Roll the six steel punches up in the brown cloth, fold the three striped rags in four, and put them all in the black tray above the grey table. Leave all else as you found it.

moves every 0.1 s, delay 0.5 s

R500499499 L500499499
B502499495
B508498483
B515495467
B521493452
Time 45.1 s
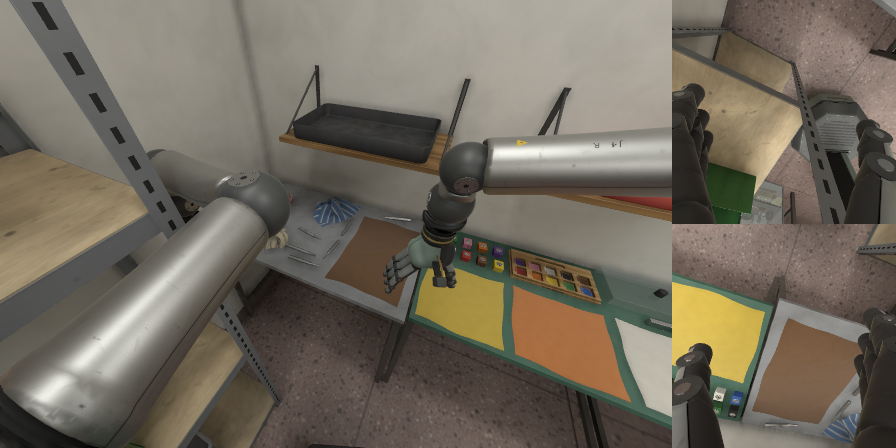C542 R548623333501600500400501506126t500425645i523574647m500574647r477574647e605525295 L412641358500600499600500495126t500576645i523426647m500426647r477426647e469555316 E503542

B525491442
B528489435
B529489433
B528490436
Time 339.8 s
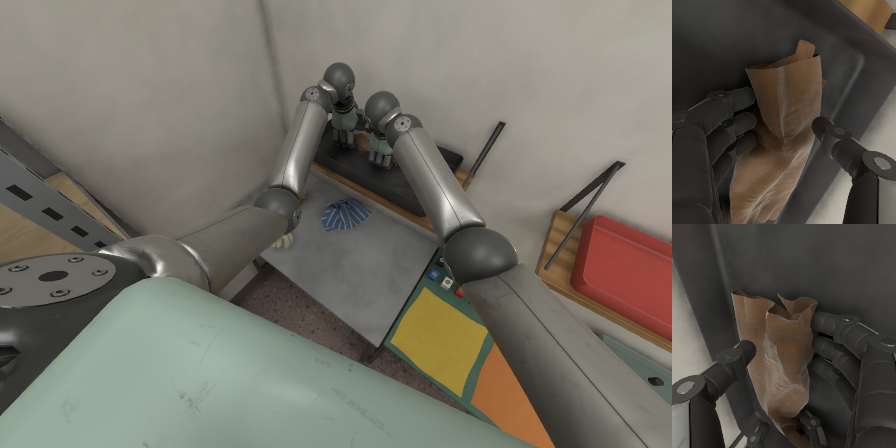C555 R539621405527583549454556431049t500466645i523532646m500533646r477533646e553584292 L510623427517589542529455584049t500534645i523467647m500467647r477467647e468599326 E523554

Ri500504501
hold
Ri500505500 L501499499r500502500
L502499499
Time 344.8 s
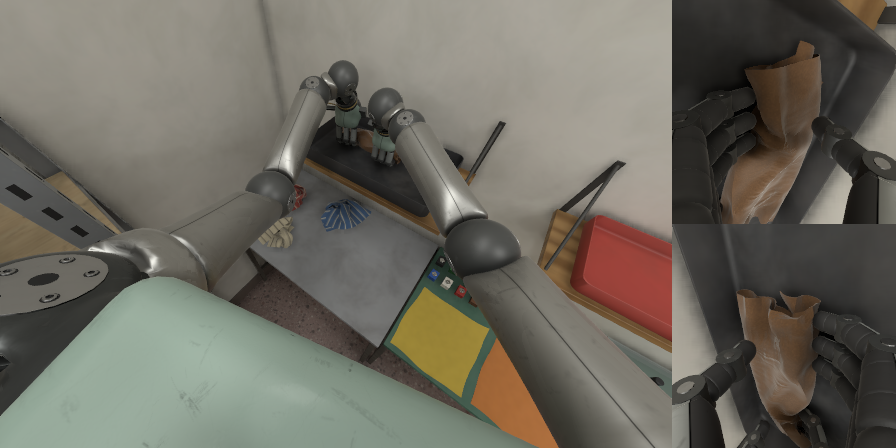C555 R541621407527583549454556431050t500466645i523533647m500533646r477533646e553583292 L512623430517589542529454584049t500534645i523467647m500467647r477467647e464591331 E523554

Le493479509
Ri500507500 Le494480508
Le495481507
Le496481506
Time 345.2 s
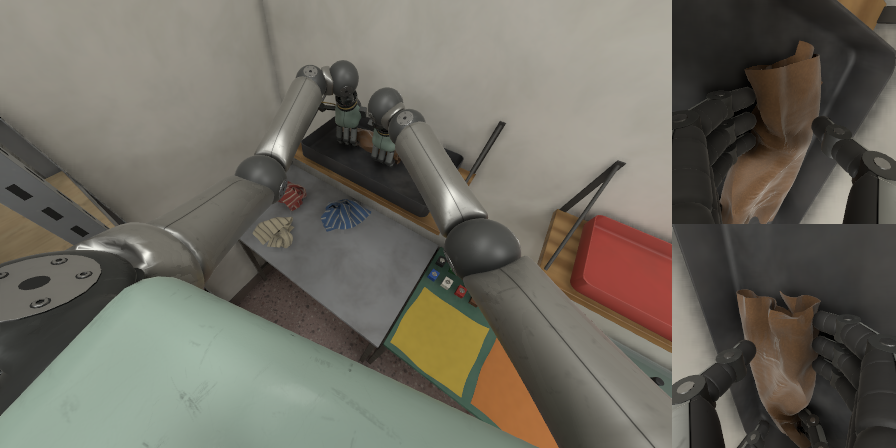C555 R541621407527583549454556431050t500466645i523533647m500533646r477533646e553582292 L512623430517589542529454584049t500534645i523467647m500467647r477467647e460584335 E523554

Ri500508501 Le498482505
Le498481505
L501498498e500482504
L500498499e499481504
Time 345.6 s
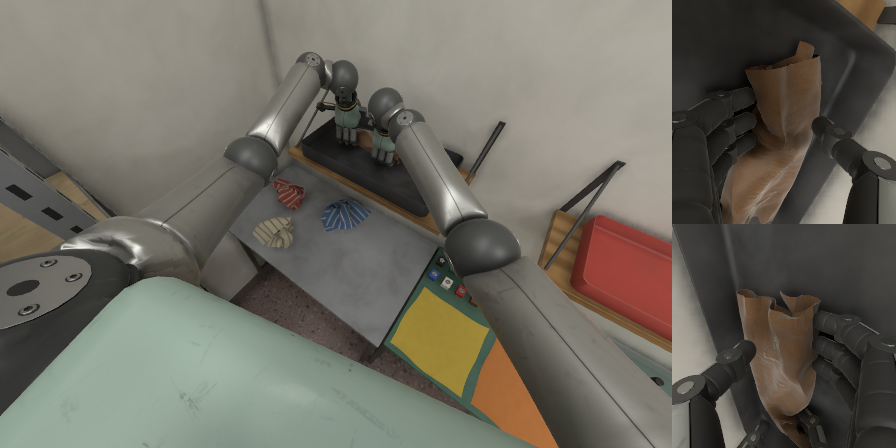C555 R541621407527583549454556431050t500466645i523533647m500533646r477533646e553583292 L512623429517589542529455584049t500534645i523467647m500467647r477467647e456577339 E523554

Ri500507501 Le501483503
L500498498e502485502
Le503484502
Le502483502
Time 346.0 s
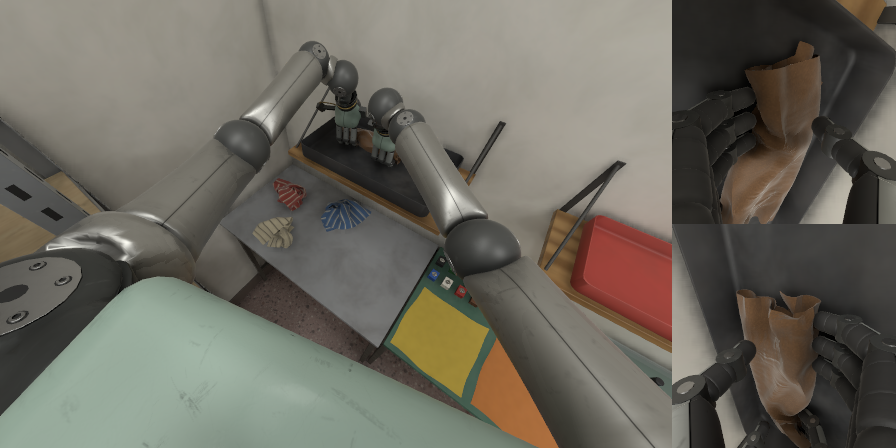C555 R541621407527583549454556431050t500466645i523533646m500533646r477533646e553582292 L512623429517589542529455584049t500534645i523467647m500467647r477467647e454570341 E523554

Le502484502
Le502480502
L501499498501500500500e501475502
Le502467503
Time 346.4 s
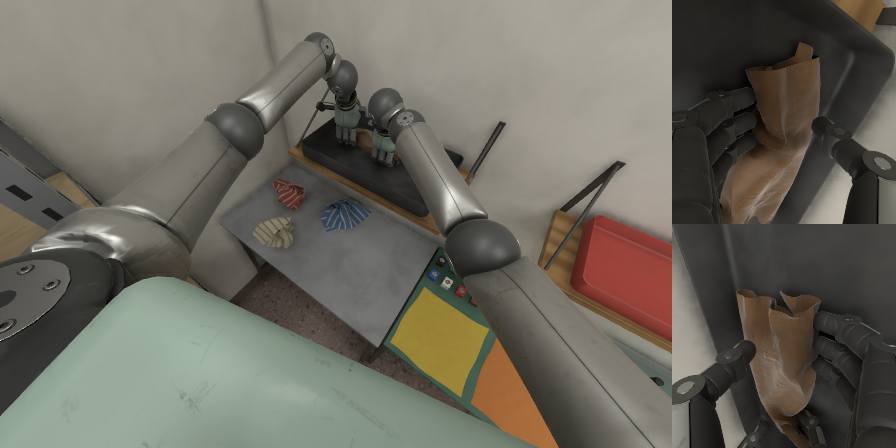C555 R541621407527583549454556431050t500466645i523533647m500533646r477533646e553583292 L512623430517589542529455584049t500534645i523467647m500467647r477467647e453564342 E523554

R500501496 L497498497t500498500i500502500m500502500r500502500e499474502
R497499492 L493499491t500495500i500505500m500505500r500505500
R493497488 L492496488r500505500
R492494485i500506501 L491495486t500495500i500505500m500505500r500505500
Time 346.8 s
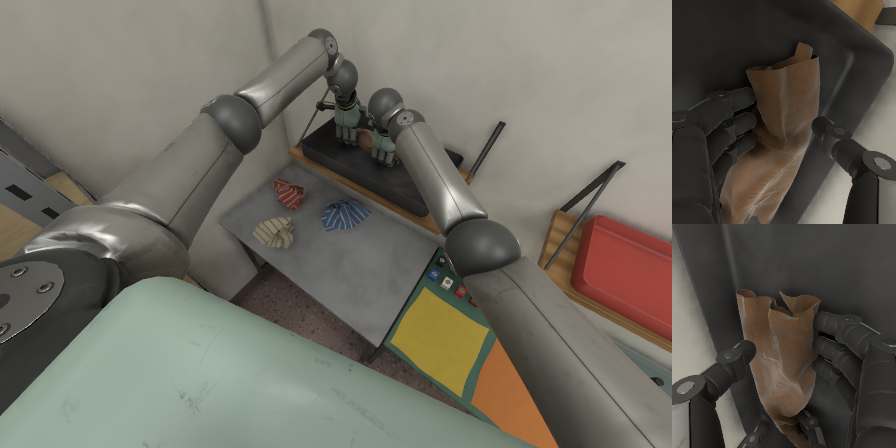C555 R541621407527583549454556431050t500466645i523533646m500533646r477533646e553582292 L512623429517589542529455584049t500534645i523467647m500467647r477467647e452560342 E523554

R494490483501500501500 L491489486500499499500t500495500i500505500m500505500r500505500e485495500
R497484480504500503500i500499500 L490483483503498497500t500495500i500505500m500505500r500505500
R499479476506500506500i500495499 L489477481506496496500t500496499i500502500m500502500r500502500
R500474471508499508500i500494499 L486472478507494494500t500489497i500506499m500505499r500506499
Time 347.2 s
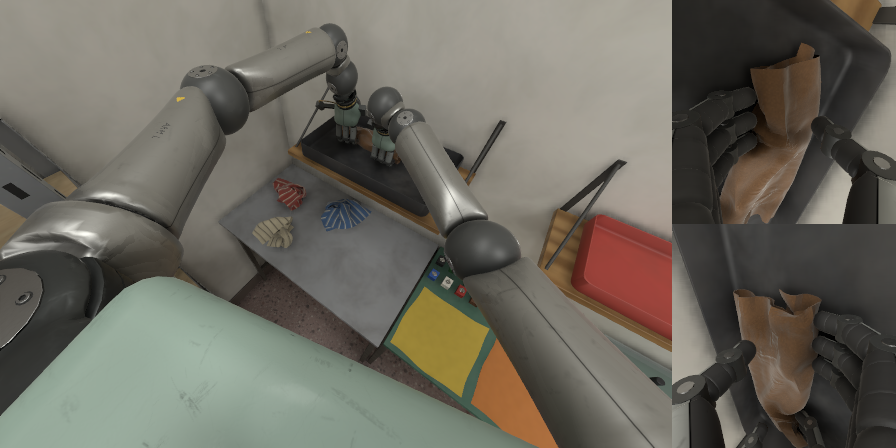C555 R539620405527583549454556431050t500466645i523534647m500533646r477533646e553585291 L511622428517589542529454584045t500532645i523470647m500470647r477470647e446553343 E523554

R500471468510499508500 L483468477508494493500t500498500i500501500m500501500r500501500
R500475464509500507500 L480473476507494494500t500493498i500504499m500504499r500504499
R498480461507500506500 L479479474506495495500t500503501i500499500m500500501r500499500
R497488459505501505500 L479486474505496496500
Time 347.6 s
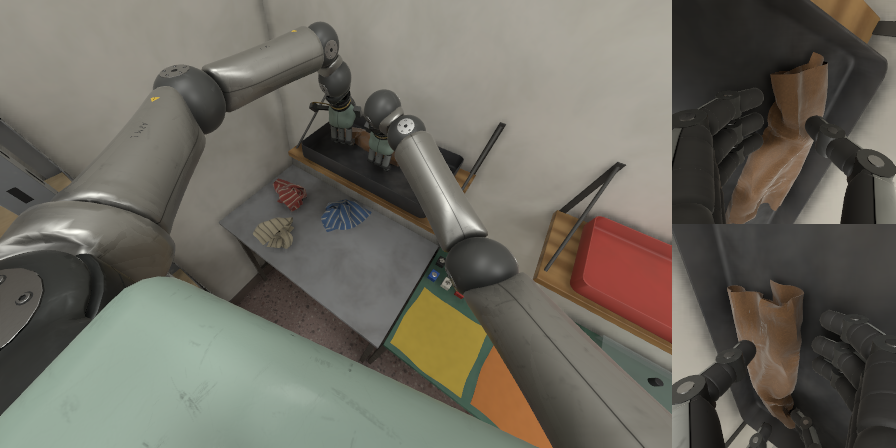C555 R537617398524582552453557433050t500466645i523539648m500533646r477533646e557596285 L506618421519587546526451583034t500527645i523475647m500475647r477475647e433552341 E523554

R497495457503502505500 L479492474504497497500
R500499504500500499500 L499499498500500500500m500499500
R500500522
R500500511499499499500
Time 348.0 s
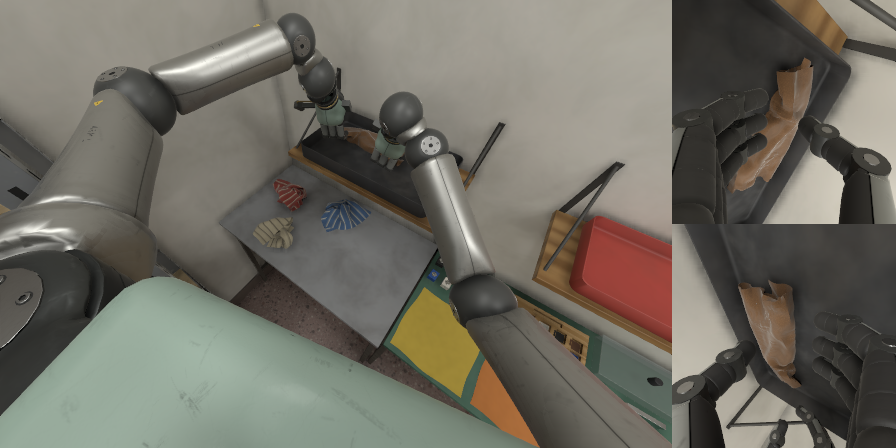C555 R536605384514576563447560440050t500466645i523534647m500533646r477533646e560610276 L499606412522579557513440579025t500521644i523478646m500478646r477478646e415551337 E523554

R498499498 L500499498
hold
R500498495
R500499480501501501500
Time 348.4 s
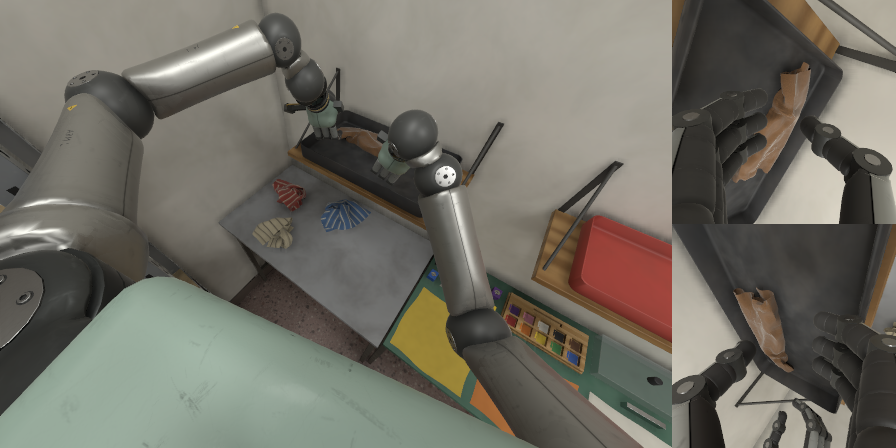C555 R535603379513574566445560442050t500466645i523534647m500533646r477533646e560612274 L496604409522577559511438577029t500524645i523477646m500477647r477477646e411552337 E523554

R499499463502501503500
R498500454502501504500
R498500453502502504500
R498500453502502504500
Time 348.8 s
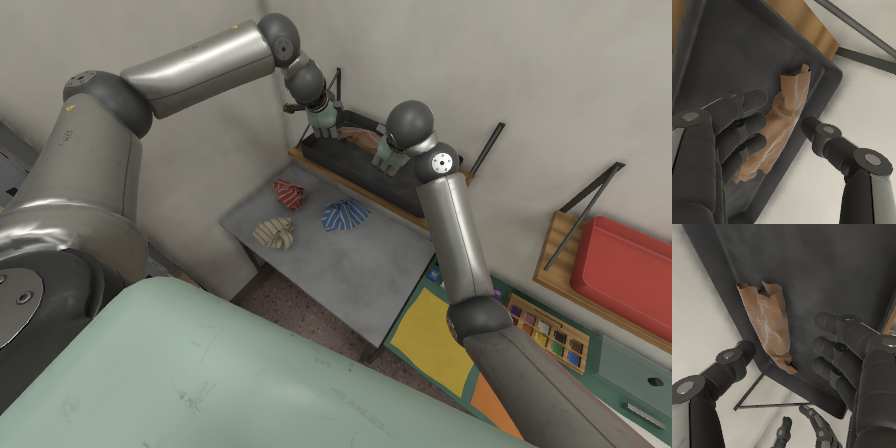C555 R535604378512575565445560442050t500465645i523534647m500533646r477533646e559612273 L496604409522578559511438578030t500524645i523477646m500477647r477477646e412551336 E523554

R498500453502502504500e503518472
R498502453502501504500e507517470
R499506455502501504500e508517468
R501516459500503505500e508516466
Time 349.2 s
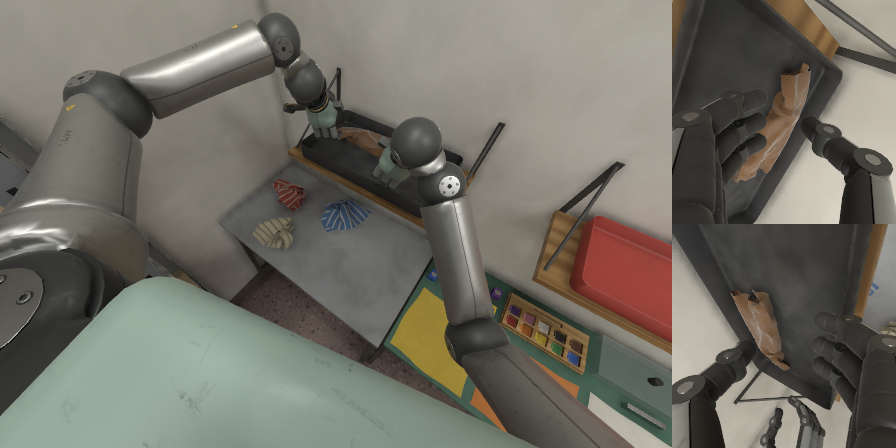C555 R534604363510573567442559444050t500465645i523534647m500533646r477533646e559622262 L496604409522578559511438578030t500524645i523477646m500477647r477477646e412551336 E523554

R503525464498505506500e509514464
R504533472497506506500e511511465
R505537478496506506500e512508466
R506540480495506506500
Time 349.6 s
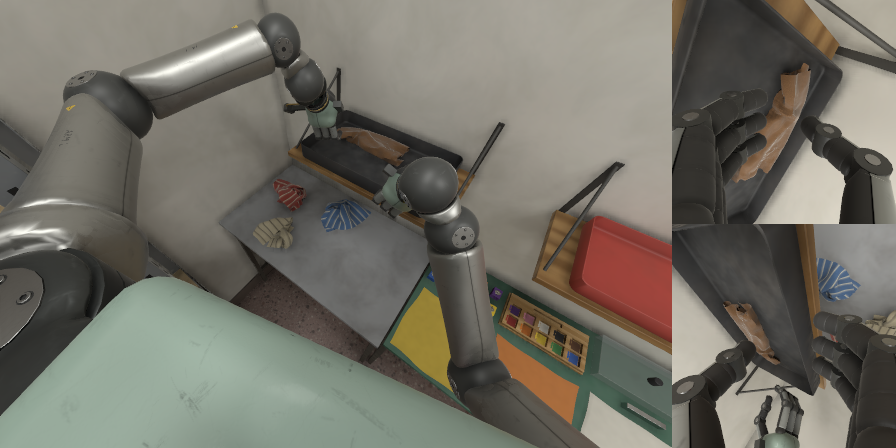C555 R534605343506571570437557447050t500465645i523534647m500533646r477533646e562630248 L496604409522578559511438578030t500524645i523477646m500477647r477477646e412552336 E523554

R506540481495506506500
R506541481496505506500
R505540481496505506500
R505540480496506506500
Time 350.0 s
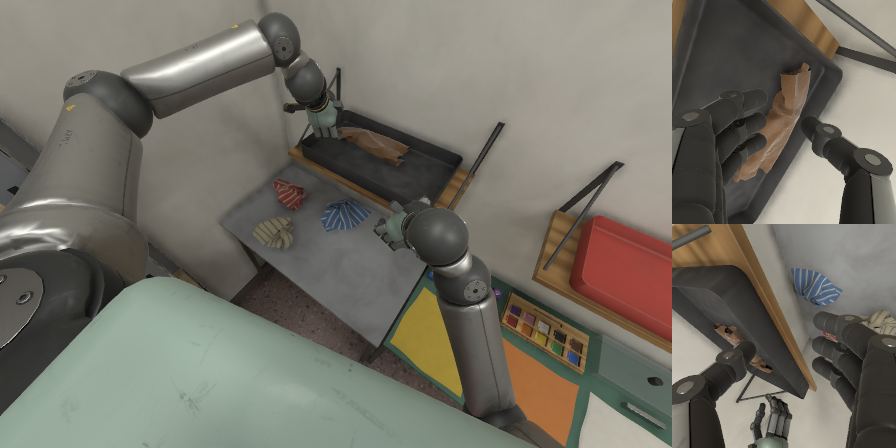C555 R535617330505574567429550451050t500465645i523534647m500533646r477533646e568635232 L496604409522578559511438578030t500524645i523477646m500477647r477477646e412551336 E523554

R505539480495507506500
R504540480495507506500
R503540480495507507500
R502539480495507507500
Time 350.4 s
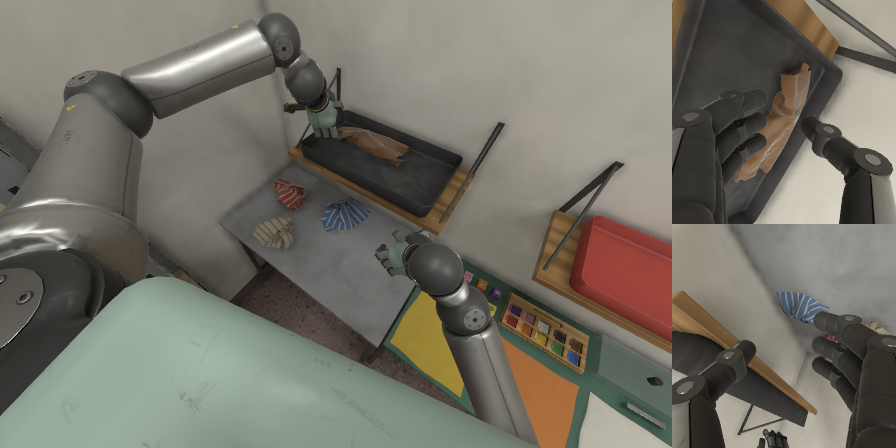C555 R538635322503579561420539454050t500465645i523534647m500533646r477533646e574636217 L496604409522578559511438578030t500524645i523477646m500477647r477477646e412552336 E523554

R502537480495506506500
R501524486497504504500
R500508494
hold
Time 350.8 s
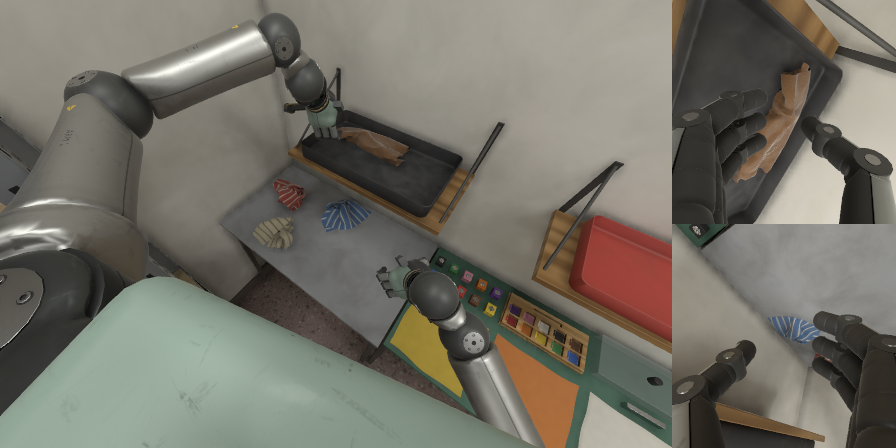C555 R540654314501583555413528460050t500465645i523534647m500533646r477533646e579635205 L496604409522578559511438578030t500524645i523477646m500477647r477477646e412552337 E523554

hold
hold
hold
R498499500
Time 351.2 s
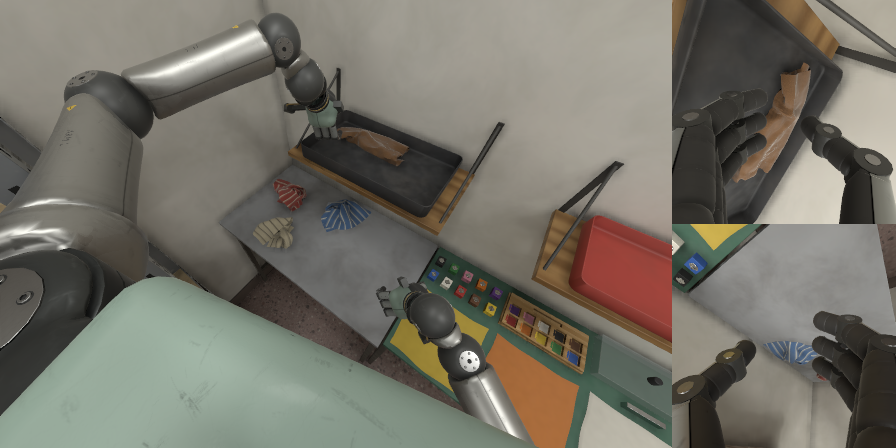C555 R541667308498587550408518466050t500465645i523534647m500533646r477533646e578635198 L496604409522578559511438578030t500524645i523477646m500477647r477477646e412552337 E523554

hold
hold
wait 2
L502499499501500500500
L506499499503501499500
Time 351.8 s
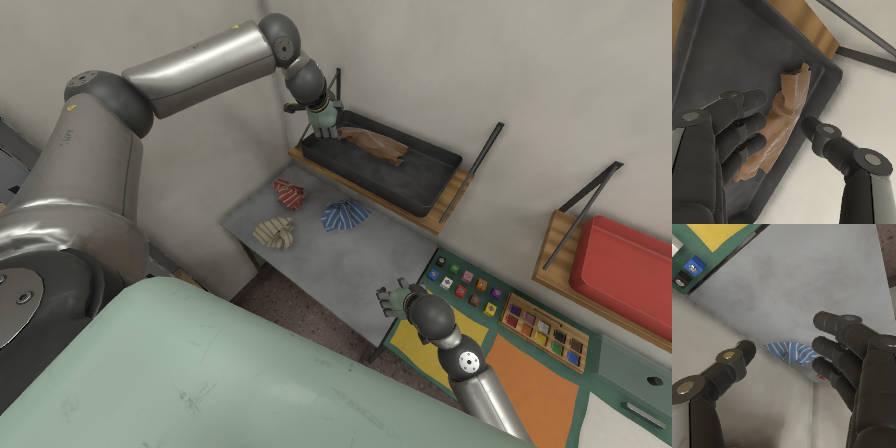C555 R541667308498587550408518465050t500465645i523534647m500533646r477533646e578635198 L496604409522578559511438578030t500524645i523477646m500477647r477477646e412552337 E523554

L510500499504502497500e499509500
L513500498505503496500e499515499
L516499498507503495500e498517499
L518498498509503494500e497518498
L517495497510502493500e498521496
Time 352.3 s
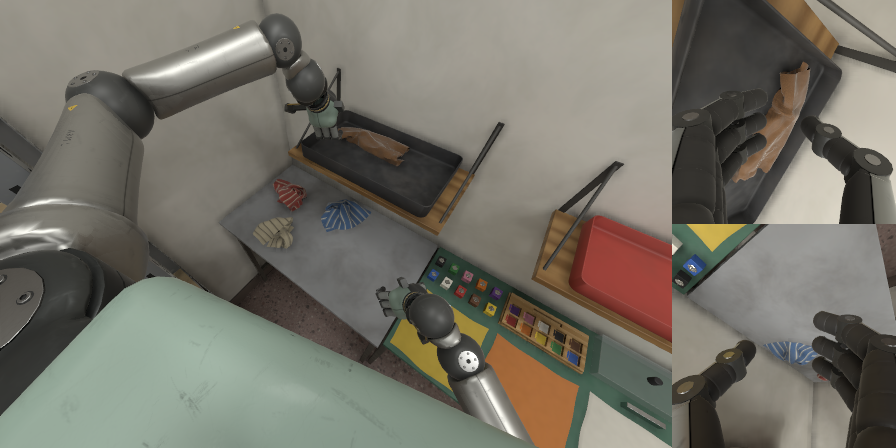C555 R541667308498587550408518465050t500465645i523534647m500533646r477533646e578635199 L497604410523576560511436576030t500524645i523477646m500477647r477477646e413552337 E523554

L515494496511500492500e497526495
L498498498500500500500
hold
hold
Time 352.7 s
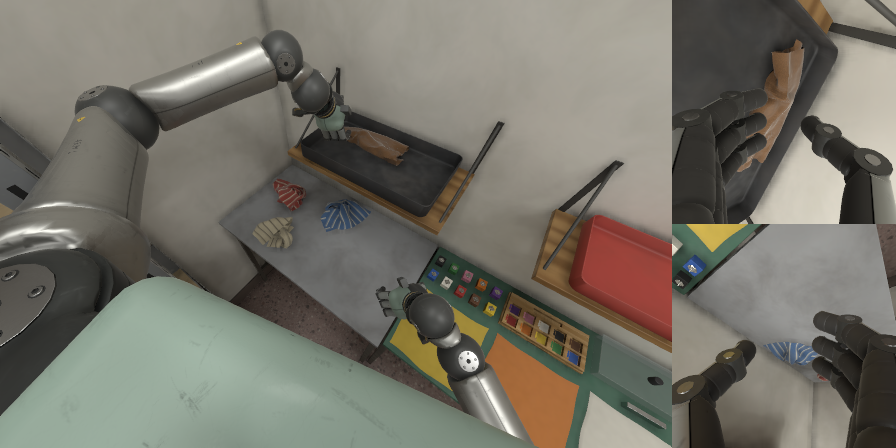C555 R540667308498587550408518465050t500465645i523534647m500533646r477533646e578635198 L504603410531568566510428569030t500524645i523477646m500477647r477477646e411558336 E523554

hold
hold
L506497499498496494500
L514495500495493489500
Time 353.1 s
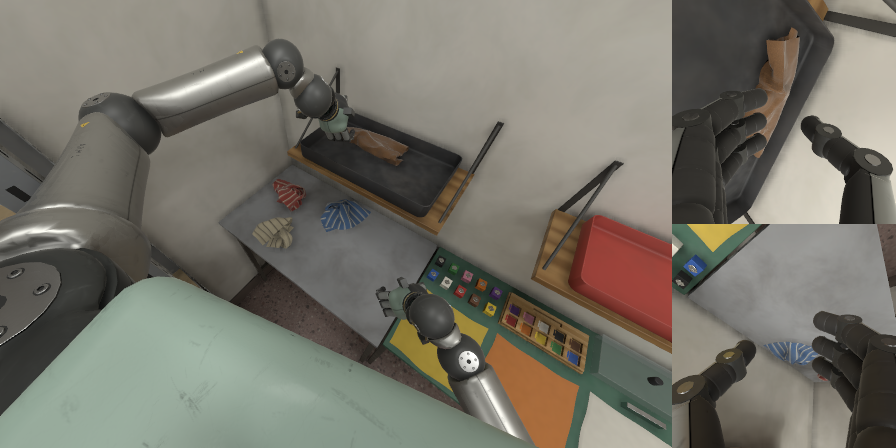C555 R540667308498587550408518465050t500465645i523534647m500533646r477533646e578635198 L505603410531568567509428569030t500524645i523477646m500477647r477477646e411559336 E523554

L519496500494492487500
L521496500495491487500
L521495500495491488500
L521495500494491488500
L520494499494491487500
L519495499495491487500
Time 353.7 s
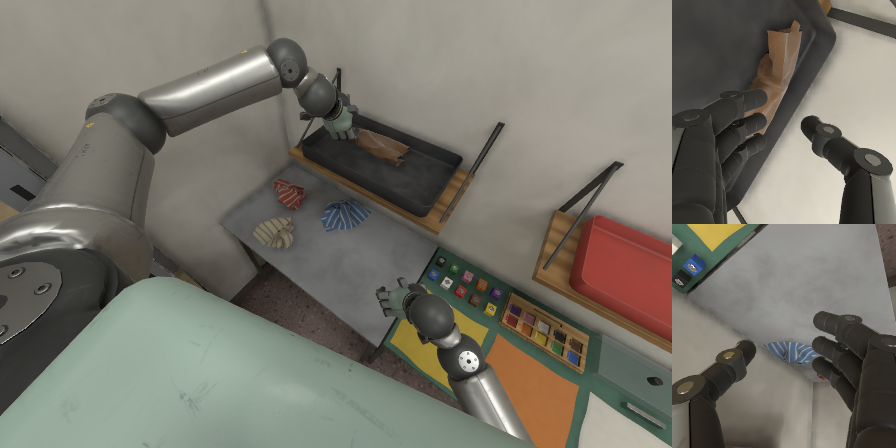C555 R541666308499587550408519465050t500465645i523534647m500533646r477533646e579635199 L510602410534567566497431572030t500524645i523477646m500477647r477477646e416560338 E523554

L518495499495491487500
L519495500495491487500
L520495500495492488500
L520495500494492488500
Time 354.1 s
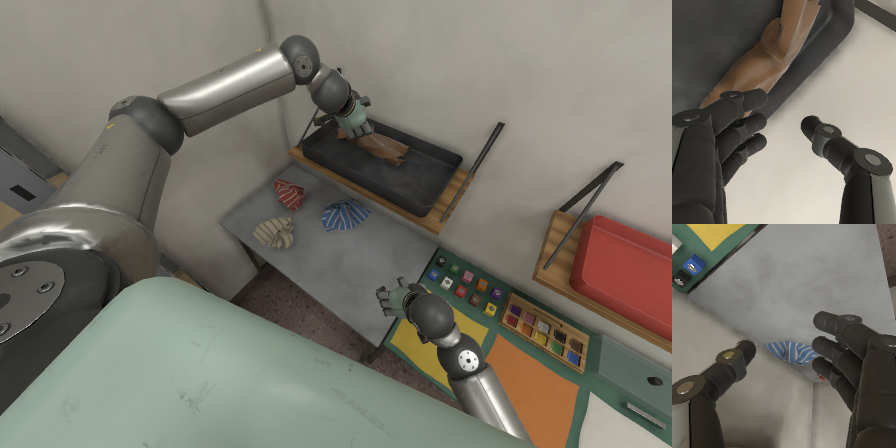C555 R541667308498587550408518465050t500465645i523534647m500533646r477533646e578635199 L519601411538566565474440576030t500524645i523477646m500477647r477477646e421562339 E523554

L520494499494491487500
L518494499495491488500
L511497498497495493500
hold
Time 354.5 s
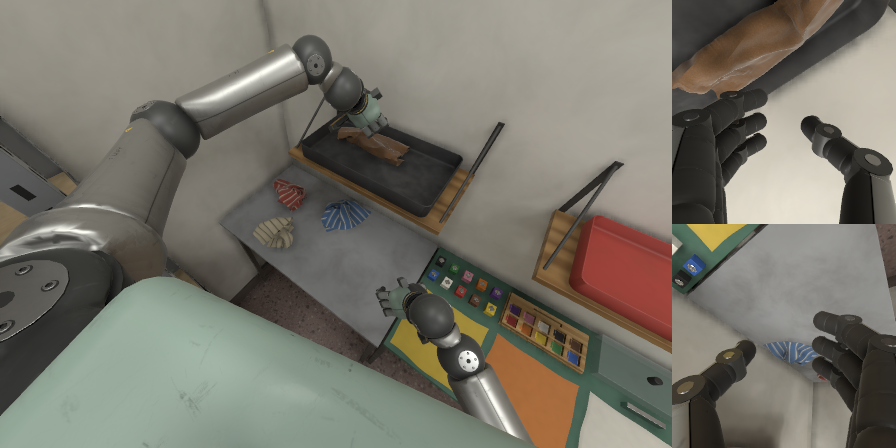C555 R541666308499587550408518465050t500465645i523534647m500533646r477533646e579635199 L527599411541564565453454575030t500524645i523477646m500477647r477477646e427565341 E523554

hold
hold
hold
hold
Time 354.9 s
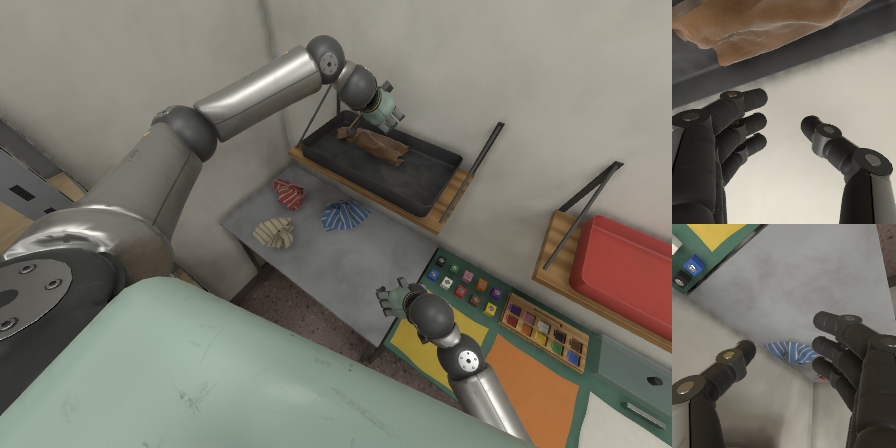C555 R541667308499587550408518465050t500465645i523534647m500533646r477533646e578635199 L535597412544562565437470572030t500524645i523477646m500477647r477477646e433567341 E523554

Le505513498
Le510527495
Le512530494
Le514532492
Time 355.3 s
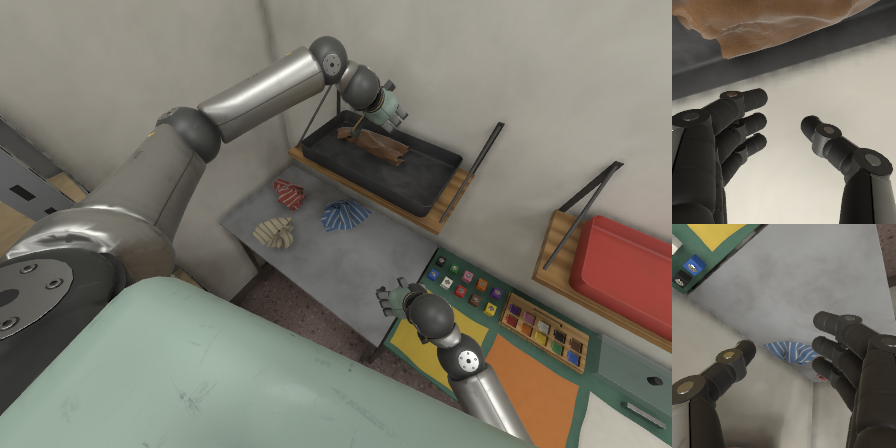C555 R541666308499587550408518465050t500465645i523534647m500533646r477533646e579635199 L536597412545562565436471571030t500524645i523477646m500477647r477477646e433567341 E523554

Le516532491
Le518530490
L501499498e520529488
Le522528487
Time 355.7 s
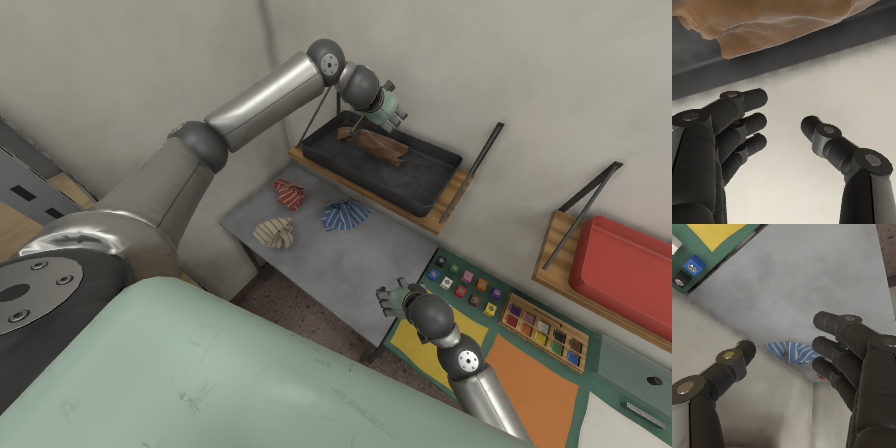C555 R541667308499587550408518465050t500465645i523534647m500533646r477533646e578635199 L535597412545562565437471572030t500524645i523477646m500477647r477477646e436576339 E523554

Le523526486
L500500498e524525485
Le524523483
Le524520483
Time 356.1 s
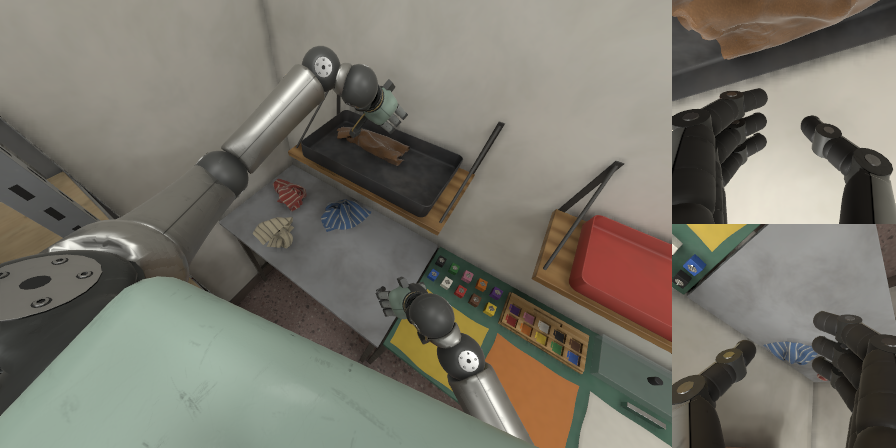C555 R541667308498587550408518465050t500465645i523534647m500533646r477533646e578635199 L535597412545561565437471572030t500524645i523477646m500477647r477477646e443590335 E523554

Le523517483
L500499498e523516483
L500499498e521514484
Le517511485
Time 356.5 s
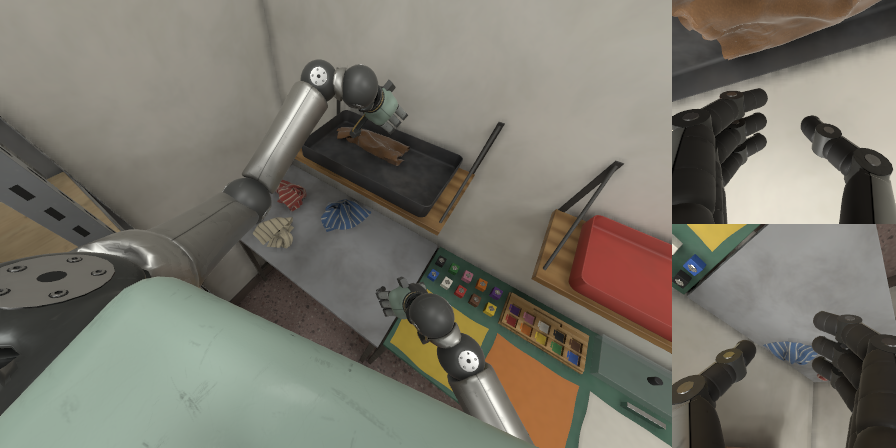C555 R541667308498587550408518465050t500465645i523534647m500533646r477533646e578635199 L535597412545561565436471571030t500524645i523477646m500477647r477477646e454601328 E523554

hold
hold
hold
L496499498
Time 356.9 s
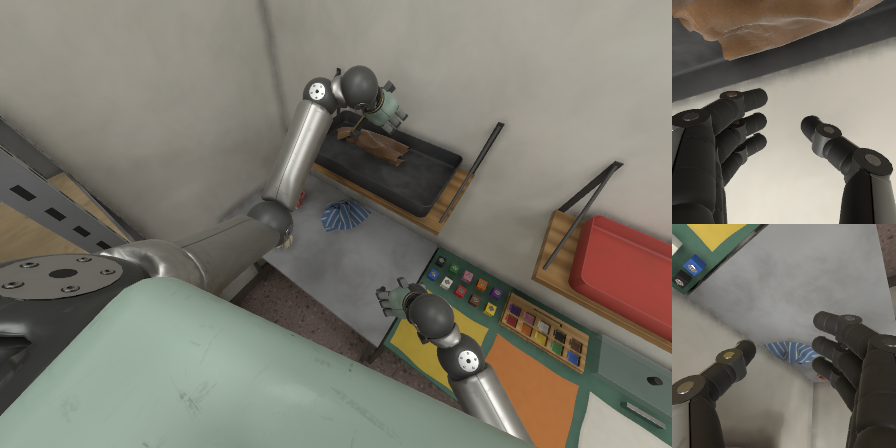C555 R541666308498587550408518465050t500465645i523534647m500533646r477533646e578635199 L535597412545561565436471571030t500524645i523477646m500477647r477477646e465608320 E523554

L481499495501497501500
L465499491503494502500
L458499489504493503500
L457499488503493503500
